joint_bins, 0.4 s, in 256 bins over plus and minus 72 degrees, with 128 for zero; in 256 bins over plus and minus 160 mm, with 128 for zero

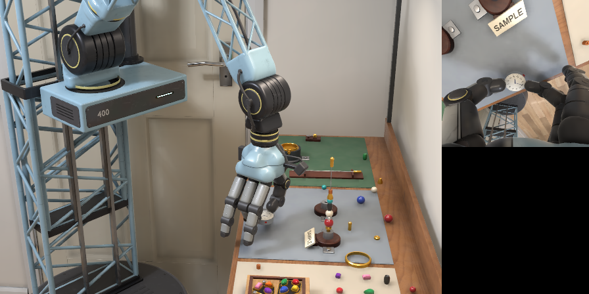R joints 1 38 2 110 -2 32 84, 685 6 37, 0 0 -100, 15 -99 0, 34, tips 0 -30 158, 30 100 173, 0 27 160, -30 100 173. Torso joints 523. Camera 1590 -971 765, -67 63 -39, 69 72 -2

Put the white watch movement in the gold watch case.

128 113 138 148 119 124 115 32 128 128 128 128 128 128 128 128 128 128 128 128 128
